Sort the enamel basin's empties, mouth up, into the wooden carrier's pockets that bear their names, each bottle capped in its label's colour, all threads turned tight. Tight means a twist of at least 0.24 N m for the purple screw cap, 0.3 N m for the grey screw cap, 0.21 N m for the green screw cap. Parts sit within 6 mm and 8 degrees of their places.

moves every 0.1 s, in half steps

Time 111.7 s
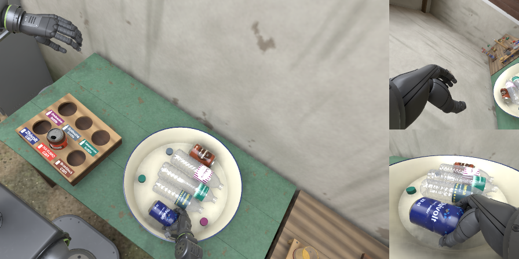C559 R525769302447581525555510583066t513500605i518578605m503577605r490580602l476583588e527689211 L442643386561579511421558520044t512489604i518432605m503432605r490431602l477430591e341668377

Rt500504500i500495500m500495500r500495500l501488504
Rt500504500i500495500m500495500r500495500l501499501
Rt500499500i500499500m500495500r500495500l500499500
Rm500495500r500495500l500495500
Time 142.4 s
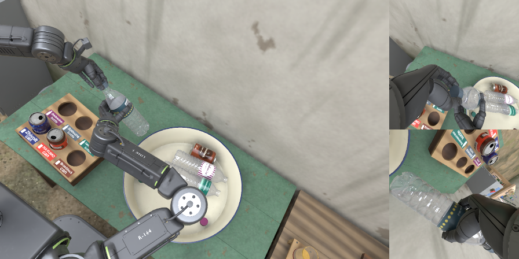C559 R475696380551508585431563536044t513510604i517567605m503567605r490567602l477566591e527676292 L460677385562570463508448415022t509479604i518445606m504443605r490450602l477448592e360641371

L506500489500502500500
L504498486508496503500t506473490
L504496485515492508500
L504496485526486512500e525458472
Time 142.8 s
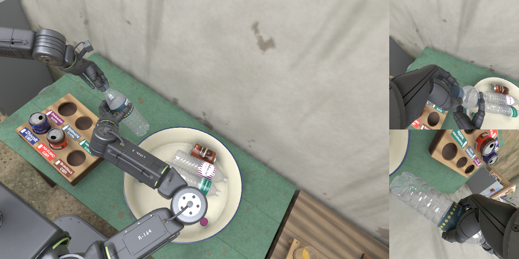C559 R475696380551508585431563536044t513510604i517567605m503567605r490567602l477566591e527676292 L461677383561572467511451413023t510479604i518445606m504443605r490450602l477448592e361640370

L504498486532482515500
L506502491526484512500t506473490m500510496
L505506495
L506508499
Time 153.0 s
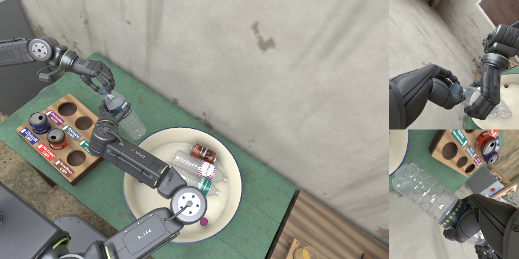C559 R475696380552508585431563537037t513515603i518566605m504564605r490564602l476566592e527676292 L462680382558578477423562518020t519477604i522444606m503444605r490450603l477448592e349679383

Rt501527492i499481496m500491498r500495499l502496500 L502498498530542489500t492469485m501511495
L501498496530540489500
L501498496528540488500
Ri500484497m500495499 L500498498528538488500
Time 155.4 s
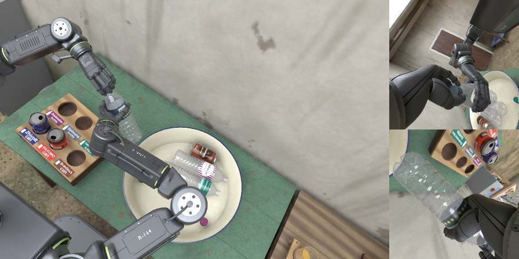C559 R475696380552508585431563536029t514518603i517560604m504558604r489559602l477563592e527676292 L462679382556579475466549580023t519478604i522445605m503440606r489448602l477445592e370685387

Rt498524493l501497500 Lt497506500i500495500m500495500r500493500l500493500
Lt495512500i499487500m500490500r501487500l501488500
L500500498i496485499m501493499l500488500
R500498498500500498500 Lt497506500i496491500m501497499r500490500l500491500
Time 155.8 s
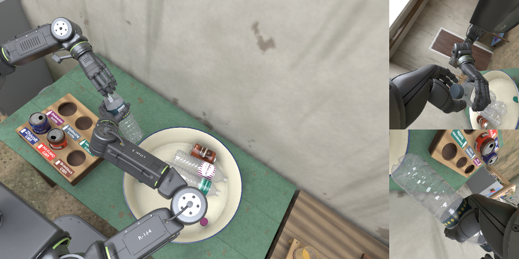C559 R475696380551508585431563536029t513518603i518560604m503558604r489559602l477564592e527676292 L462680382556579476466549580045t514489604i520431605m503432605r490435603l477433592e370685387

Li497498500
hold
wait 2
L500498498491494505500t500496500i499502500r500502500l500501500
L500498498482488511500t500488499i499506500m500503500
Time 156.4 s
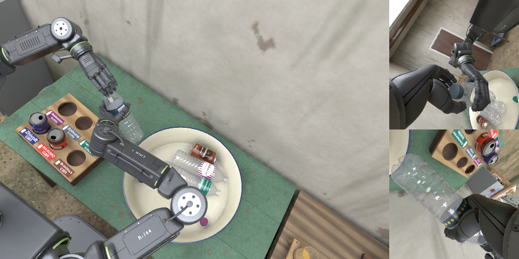C559 R475696380552508585431563536029t513518603i518560604m503558604r489559602l477564592e527676292 L462680382556579476465549580045t513489604i518432605m503432605r489432603l477430592e370685387

L500498498473484516500t500495500i500503500m500501500
L500500498469482519500t499502500i500500501m500501500e492500499
L500500498467480519500i500498500
L500500500467476519500
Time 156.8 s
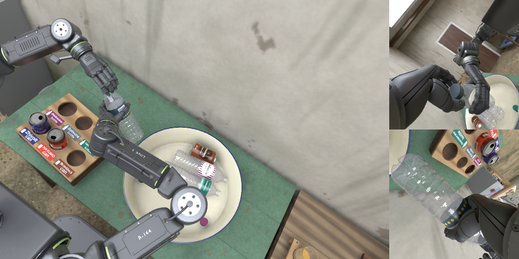C559 R475696380552508585431563536029t513518603i518560604m503558604r489559602l477564592e527676292 L462680382551580468454556569040t513486604i518434606m503433605r489433603l477431592e369685387

Ri500489499l500496500 L500500500460458524500
L500498498453438531500e444502493
L498498498447420538500
L496496497447416538500
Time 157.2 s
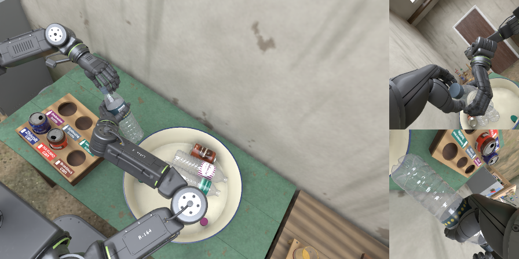C559 R475696380552508585431563536029t512518603i518561604m503558604r489559602l477564592e527676292 L462680382548580464430559539041t512487604i518433605m503433605r489433603l477431592e362685386

L497496495459434526500
L499496496475460514500
L501498496
R500500498
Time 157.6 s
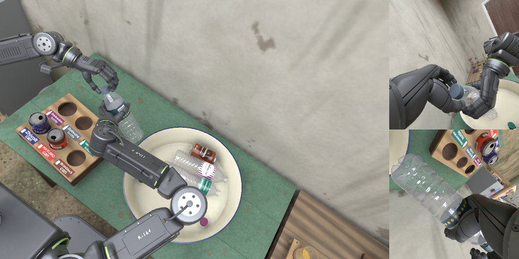C559 R475696380552508585431563536029t512518603i518561604m503558604r489559602l477564592e527676292 L462680382548579463416554507041t512487604i518433605m503433605r489433603l477431592e354682384

hold
hold
Lt500499500i500502500m500502500r500502500l500501500
Lt501492500i500504500l500502500
Lt500498500i500502500r500502500l500500499
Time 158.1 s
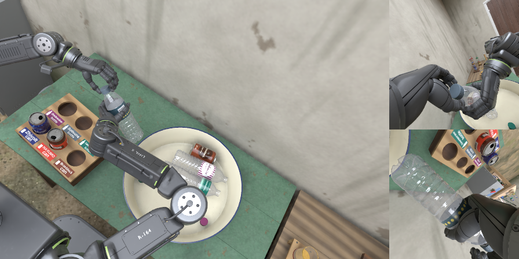C559 R475696380552508585431563536029t512518603i518561604m503558604r489559602l477564592e527676292 L462680382549579463416554507036t513484604i518436605m503435605r489435603l477432592e354682384

Lt500496500i500504500m500505500r500506500l500503499
Lt500497500i500504500l500504500
Li500504500m500505500r500506499l500506500
Lt500497500i500504500m500505500r500506500l500506500
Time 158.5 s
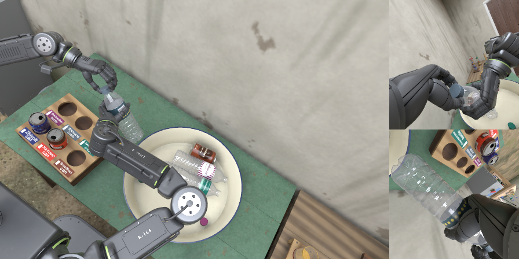C559 R475696380552508585431563536029t512518603i518561604m503558604r489559602l477563592e527676292 L462680382549579463416554507028t513481604i517440605m503440605r489441602l477437592e354682384

Lt500502500i500504500m500504500r500506500l500505500
Li500502500m500505500r500505500l500505500
Rt501523494i500487498m500500499r500495499 Li500499500m500505500r500506500l500505500
Lm500505500r500506500l500505500
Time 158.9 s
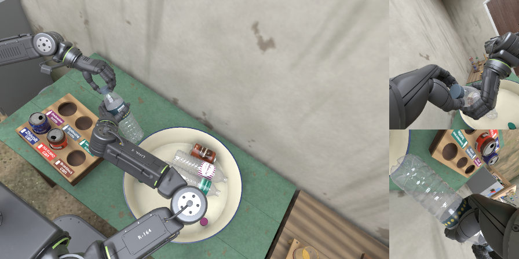C559 R475696380552508585431563536029t512518603i518561604m503559604r489559602l477564592e527676292 L462680382549579463416554507028t513484604i518441605m503445606r489449602l476444592e354682384

Lt501487498i500507499m500502499r500501500
Lt502478494i500512497m500504497
Lt501483496i500509498m500504498
L501498496502502500500t501482495i499511497m500506498
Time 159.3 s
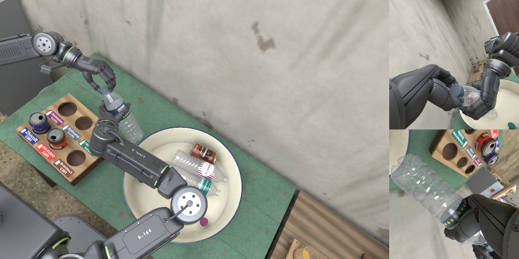C559 R475696380552508585431563536029t513518603i518561604m503559604r489559602l477563592e527676292 L462680382549579463416554507024t513480604i518443605m503445605r489449602l476446592e354682384

L500498498509516493500t502479493i499513496m501507497
L500498498518530487500t502477493i499514496m501508497
L500498498525542482500t502475492i499516495m501510497r500501500l500502500
L500498498528546478500r500502500
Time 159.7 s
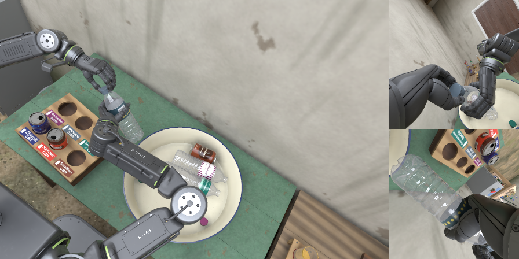C559 R475696380552508585431563536029t513518603i518561604m503559604r489559602l477563592e527676292 L462680382548580463422558523022t516479604i517443605m504446605r489449602l476447592e357684385

L501498496528546478500i500517495m500509497e549518512
L501498496528546478500t498472489i500519494m500509496
Rm500500501r500497499l500496500 L501498496527544480500t496469487i500521493m501510496
L501498496527542480500t495466485i500523492m501510496
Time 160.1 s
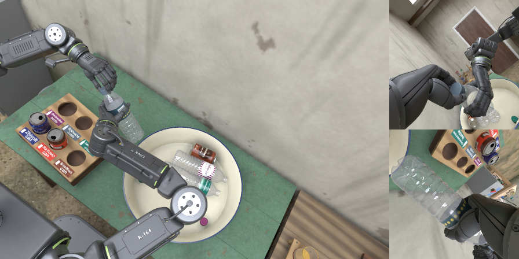C559 R475696380552507585432563536030t513518603i518561605m503559604r489559602l476563592e527676292 L462680382548579463437561548020t521478604i517442606m503448605r489451602l476448592e364687386

Ri500488498m500498499 L501498496525540482500t493467485i500524491
L501498496523540483500t491467485
L501498496523538483500m501507497
L501498496521536485500e542490503
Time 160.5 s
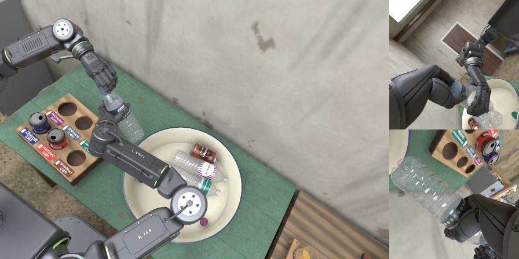C559 R475696380552507585432563537029t513518603i518561604m503558603r489558602l476563592e527676292 L462680382548579463454559566018t522476604i514441605m503449604r489451602l476448592e371687387

Re500502500 L501500494521534485500t489468485i502526490e528460500
L501498494518530487500t487469485m501507497e513428496
L499498496516522490500t485469485i504527490e509430497
hold
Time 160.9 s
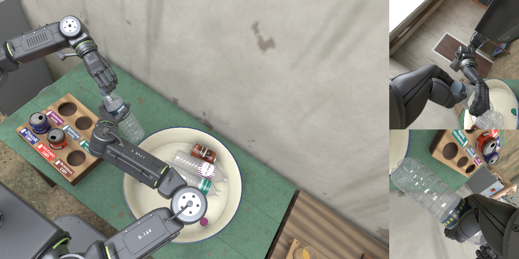C559 R475696380552507585432563537029t512518603i518561604m503558603r489558602l476562592e527676292 L463680382548579463468555577017t522476604i515441606m503451604r489451602l476448592e373680387

hold
Lt493471486i499529489m501506498r500501500l501502500
Rt505522495r501496499l501494500 Lt509484492i498518492m500509497r500505500l501506500
Lt509489495i498515494m500512496r500505500l500506500
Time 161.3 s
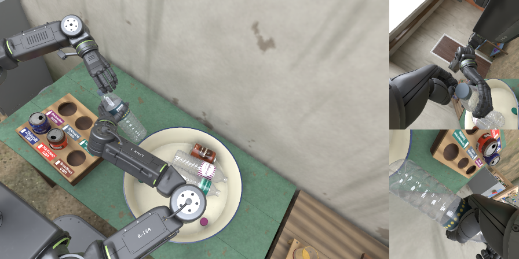C559 R475697380552507585433565536030t508517603i519561604m503559603r489559602l476567591e526676293 L463679382548579463470554578000t509451594i519454603m503450605r489453603l477452592e374677387

Rt508524494i498489498m500499500 Lt508491496i497515494m500513495r500505500l500505500
Li496516493m501512495r500504500l500503500
Lt503495498i494516493m501506498r500504500l500503500
Rt509524494r500496499 Lt501502502i494511495m500499501r500499500l499499501
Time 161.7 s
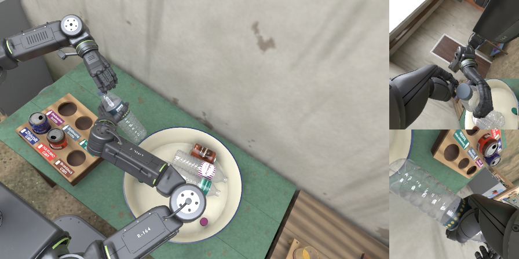C559 R475697380552507585433566536029t509518602i519560604m503559604r489560602l477567591e526675293 L463679382548580463470554578000t513445593i519455604m504462601r489458603l477456592e374677387

Lt500521510i498498500m499487504r500491500l499490502
Lt500540512i501481501m498473504r500474501l499479501
Rt508523495m500498500l500493501 Lt499545512i502478500m500472504r500480500l501478499
Lt500542509i500481499m501483501r501488499
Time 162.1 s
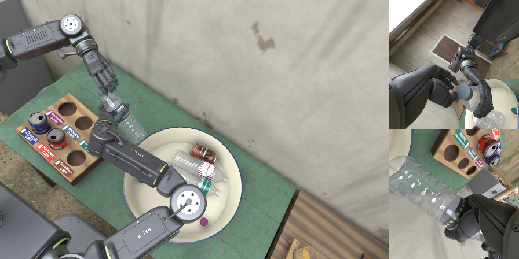C559 R475697380552507585433565535029t513518603i519561604m503558604r489560602l477567591e527676293 L463679382548580464470554579022t508470602i520436605m502436606r489437603l476435593e374677387

Lt504536503i499491499m501493499r500493499l501492498
Lt505521500i499498500
R500498498501500504500t501522494r500497499 Lt501502499m500498500
Lt500493500i499502501
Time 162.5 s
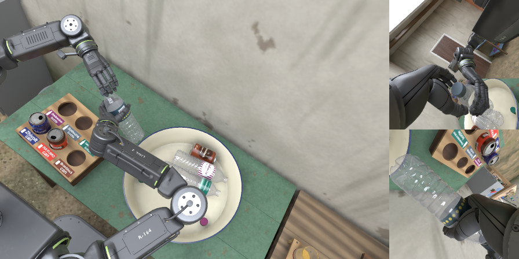C559 R475696380552508585431563536027t517519603i518561604m503558604r489558601l476562592e527676292 L462680382548580464470554578052t513496604i518431605m503432605r489431602l476430591e373677387

Rt499521494i500488498l500496500 Lt500492500i499501500
Lt500495500
hold
hold
Rt499521494l501496500 L499500496493486503500t500499500i500501500m500501500r500501500l501502500
